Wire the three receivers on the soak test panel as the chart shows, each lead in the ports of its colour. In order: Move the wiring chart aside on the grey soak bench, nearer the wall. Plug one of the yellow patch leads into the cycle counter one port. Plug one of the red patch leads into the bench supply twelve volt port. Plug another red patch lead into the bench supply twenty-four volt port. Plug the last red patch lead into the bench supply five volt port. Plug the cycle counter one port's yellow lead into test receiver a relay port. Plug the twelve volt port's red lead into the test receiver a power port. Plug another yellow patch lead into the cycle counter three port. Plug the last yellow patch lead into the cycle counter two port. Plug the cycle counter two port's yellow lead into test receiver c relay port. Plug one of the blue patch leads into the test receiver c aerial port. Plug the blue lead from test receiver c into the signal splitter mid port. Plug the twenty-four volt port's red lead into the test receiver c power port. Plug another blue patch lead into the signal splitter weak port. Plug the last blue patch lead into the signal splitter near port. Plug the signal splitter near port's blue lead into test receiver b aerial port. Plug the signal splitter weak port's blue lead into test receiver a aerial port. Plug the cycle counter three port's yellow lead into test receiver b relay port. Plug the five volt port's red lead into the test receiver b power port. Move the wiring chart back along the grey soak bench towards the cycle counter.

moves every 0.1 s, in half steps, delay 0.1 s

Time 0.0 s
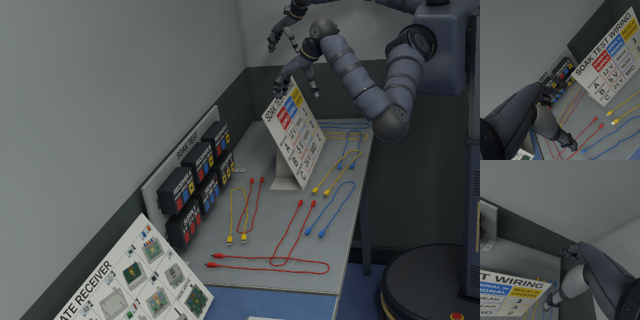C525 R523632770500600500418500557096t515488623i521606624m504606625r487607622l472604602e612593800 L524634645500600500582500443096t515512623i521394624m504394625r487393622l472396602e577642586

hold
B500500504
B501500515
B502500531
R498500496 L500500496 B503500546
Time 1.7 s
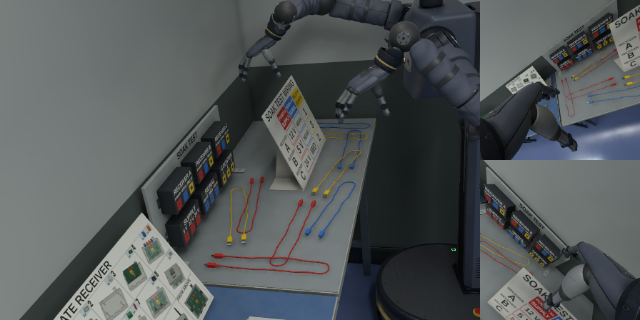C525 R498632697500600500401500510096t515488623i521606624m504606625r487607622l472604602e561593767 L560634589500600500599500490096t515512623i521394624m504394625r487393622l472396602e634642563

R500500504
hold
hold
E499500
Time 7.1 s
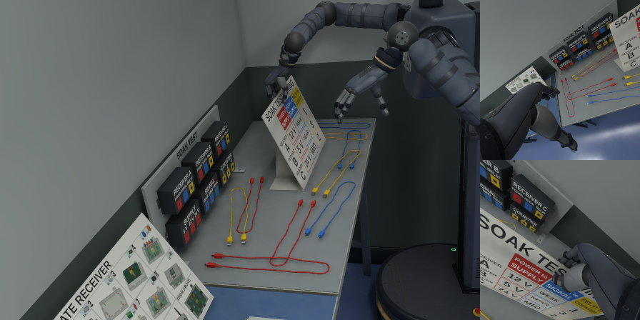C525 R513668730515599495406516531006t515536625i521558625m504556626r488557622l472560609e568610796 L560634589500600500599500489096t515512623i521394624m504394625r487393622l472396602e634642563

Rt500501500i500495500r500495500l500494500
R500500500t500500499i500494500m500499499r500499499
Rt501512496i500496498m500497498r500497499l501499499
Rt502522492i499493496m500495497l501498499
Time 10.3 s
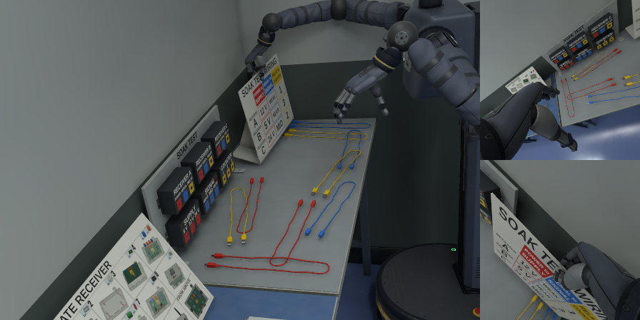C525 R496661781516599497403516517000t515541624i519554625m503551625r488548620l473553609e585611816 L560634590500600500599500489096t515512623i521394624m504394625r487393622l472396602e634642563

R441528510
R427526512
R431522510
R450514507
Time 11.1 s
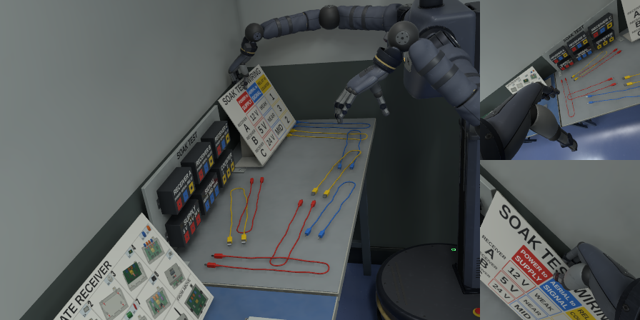C525 R479667784516599497403516517000t515541624i521554625m503551626r487550621l473553609e572615803 L560634589500600500599500489096t515512623i521394624m504394625r487393622l472396602e634642563

Rt498522491i499487495
R500504498500500500500t498517493i499491496m501495497r501497499
Rt499506498i500497499m500498499r500499500
Rt500499500i500501500m500501500r500501500l500501500
Rt500498500i500502500m500502500r500502500l500502500
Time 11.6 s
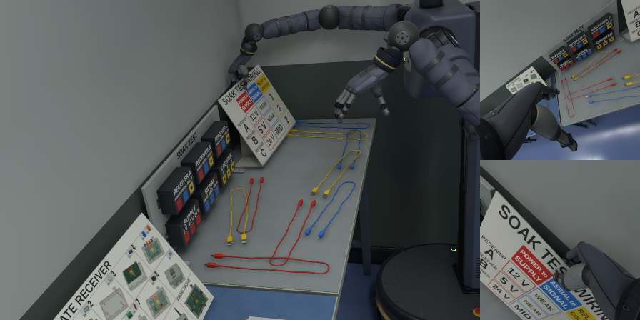C525 R479667784516599497403516518000t515540624i521555625m503552626r488550621l473553609e572616803 L560634589500600500599500489096t515512623i521394624m504394625r487393622l472396602e634642563

Rt500497500i500503500m500503500r500504500l500504500
Rt500496500i500504500m500504500r500504500l500505500
Rt500487500i500511500m500513500r500511500l498512501
Rt500490500i500509500m501513500r500509499l500512501
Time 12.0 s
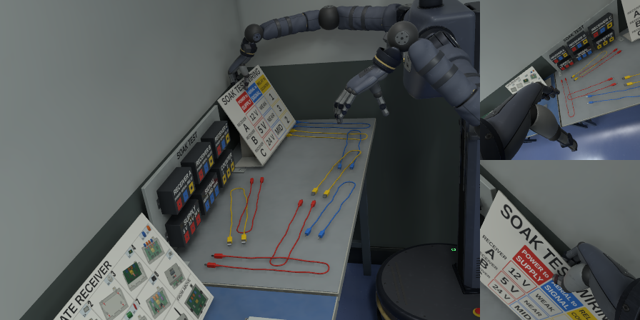C525 R478668784516599497403516517007t515536624i521559626m503556626r487554621l472558609e572616803 L560634589500600500599500489096t515512623i521394624m504394625r487393622l472396602e634642563

Rr500509500l500509500
Rt500498500m501503500r500507501l501504500
Rr500505501
hold
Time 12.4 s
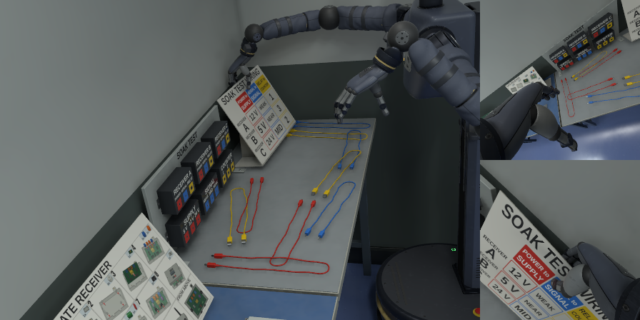C525 R478668784516599497403516517026t515527624i521567626m504567626r487566622l472569609e572616803 L560634589500600500599500489096t515512623i521394624m504394625r487393622l472396602e634642563

R500496500t500497500i500503500m500503500r500504500l500504500
R498488502t500493500i500507500m500507500r500508500l500507500
R494476501r500507500l500507500
R490464501
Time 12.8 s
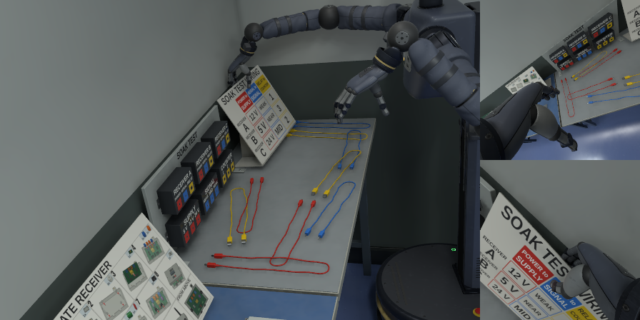C525 R478666784516599497403516518035t515522624i521572626m504572626r487573622l472574609e572615803 L560634589500600500599500489096t515512623i521394624m504394625r487393622l472396602e634642563

R488454502
R492442501
R496440501
R498460500
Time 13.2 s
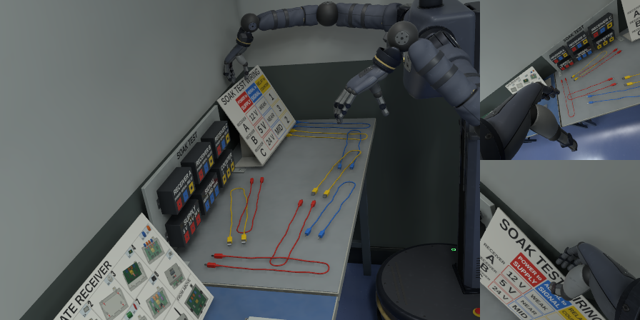C525 R476658784516599497403516517039t515520624i521574626m504574626r487575622l472577609e571611800 L560634589500600500599500489096t515512623i521394624m504394625r487393622l472396602e634642563

R500486500
hold
hold
hold
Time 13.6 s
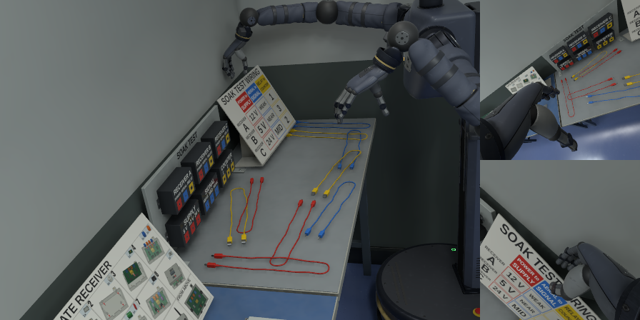C525 R476652785516599497403516518040t515520624i521574626m504574626r487575622l472577609e570609799 L560634589500600500599500489096t515512623i521394624m504394625r487393622l472396602e634642563

hold
R499510504t500504500i500497500m500498500r500498500l500498500
R493522509t501508499i500495499m500497499
R493536511500502500500t500501500i500499500m500498500
R497544506
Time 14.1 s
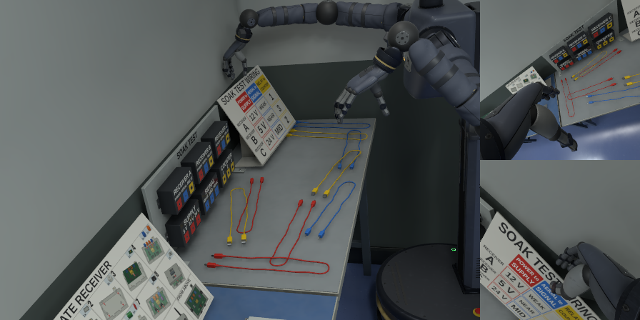C525 R475655785516599497403516517034t515523624i521572625m504573625r487574622l472576609e570610799 L560634589500600500599500489096t515512623i521394624m504394625r487393622l472396602e634642563

R505550503500502500500m500502500
R510546499500502500500m500502500
R512536496
R510522497
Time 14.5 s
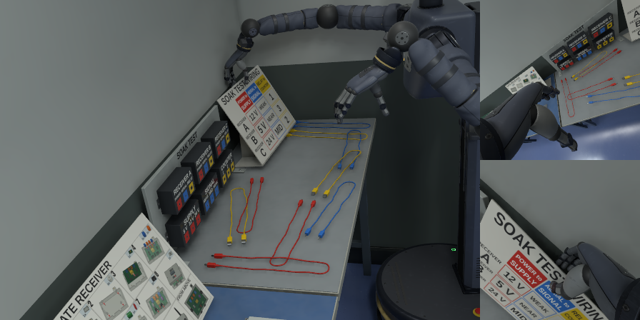C525 R476664786516599497403516519036t515522624i521572626m504572625r487573622l472575609e571614800 L560634589500600500599500489096t515512623i521394624m504394625r487393622l472396602e634642563

R506510497
hold
hold
Rt500504500i500495500m500496500r500495500l500496500
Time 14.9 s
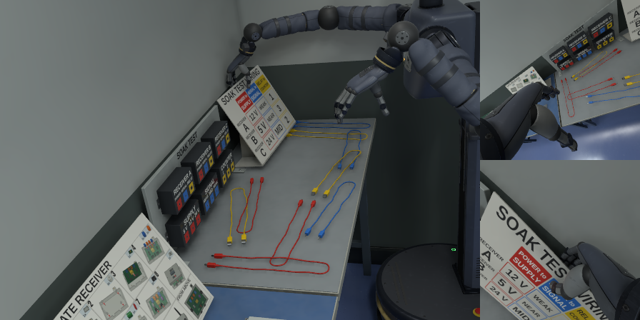C525 R477667785516599497403516519036t515521624i521572626m504573625r487573622l472575609e572616802 L560634589500600500599500489096t515512623i521394624m504394625r487393622l472396602e634642563

Rt500505500i500494500m500495500l500495500
Ri500494500m500495500r500494500l500495500
Rt500504500i500494500m500495500r500494500l500495500
Rt500504500i500494500m500495500r500494500l500495500
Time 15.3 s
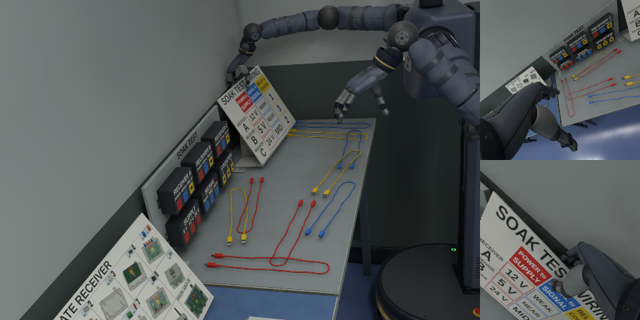C525 R477667785516599497403516519027t515526624i521567626m504568625r487568622l472570609e572616802 L560634589500600500599500489096t515512623i521394624m504394625r487393622l472396602e634642563

Ri500494500m500495500r500494500l500494500
Rt500504500i500494500m500495500r500494500l501494500
Rt500504500i500494500m500495500r500494500l501494500
Rt500504500i500493500m500495500r500494500l500494500
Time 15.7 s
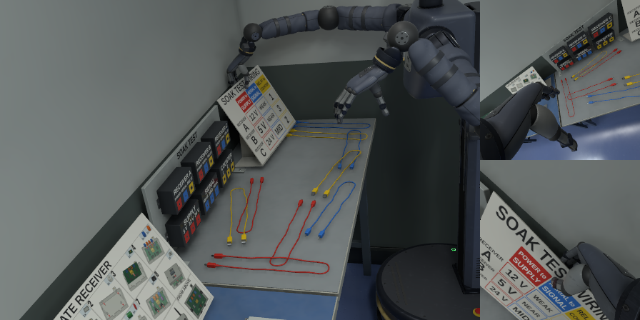C525 R477667785516599497403516519014t515530624i521559626m504561625r487559622l472563609e572616802 L560634589500600500599500489096t515512623i521394624m504394625r487393622l472396602e634642563

Rt500504500i500493500m500495500r500494500l500494500
Rt500504500i500494499m500495500r500494500l500494500
Rt500505500m500494500l500495500
Rt500501500m500497500l500496500
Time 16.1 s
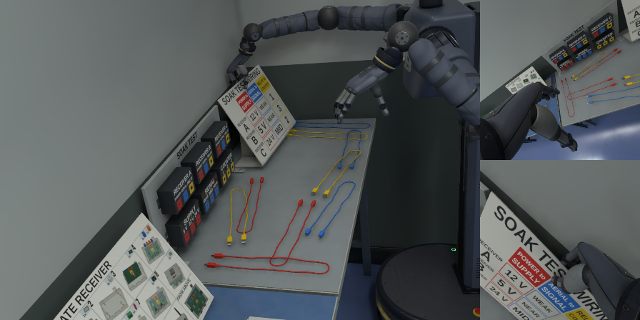C525 R477667785516599497403516519005t515534625i522552626m504555626r487552622l472555610e572616802 L560634589500600500599500489096t515512623i521394624m504394625r487393622l472396602e634642563

Rt501510497i499493498m500499499r500496499l500495500
Rt502518493i498488496m500498498
Rt502524490i498485494m500496497r500497500
hold
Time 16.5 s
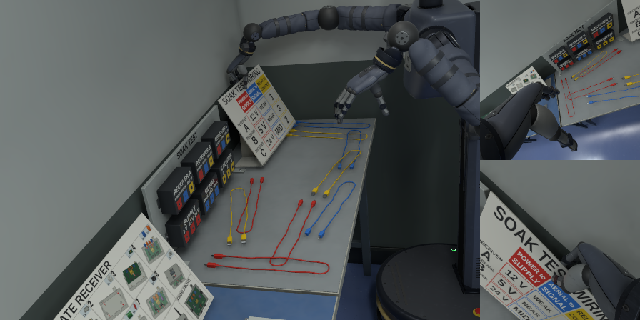C525 R477667785516599497403516519001t515535624i521551626m504551624r487548621l472550610e572616802 L560634589500600500599500489096t515512623i521394624m504394625r487393622l472396602e634642563

Rt502525490i499484493m500497498
Rm500498499
hold
hold
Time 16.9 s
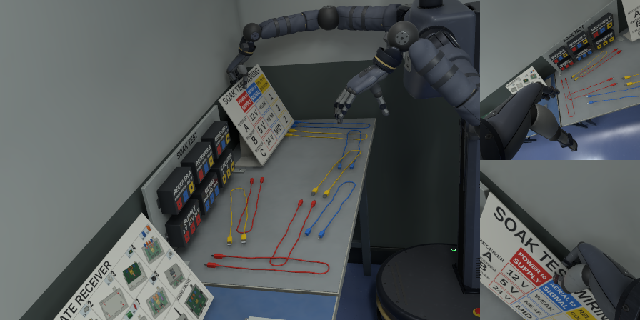C525 R477667785516599497403517519000t514536624i517550625m504550623r487547622l472549610e571615801 L560634589500600500599500489096t515512623i521394624m504394625r487393622l472396602e634642563

hold
R516492496
R533484487
R554474480
